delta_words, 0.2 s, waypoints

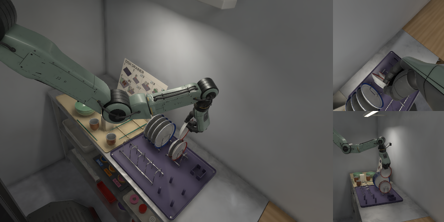R 216 634 712, -43 76 48, 67 63 -39, 0, tips 19 46 148, 30 64 149, 8 65 149, -13 52 68. Base. Camera 1729, 10 63 77, 99 -16 0

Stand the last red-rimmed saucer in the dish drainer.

R right 16 down 20 near 28 tipnear 1 cw 6 tipleft 1t501510497i499495498m499496498r500500500 B500500500
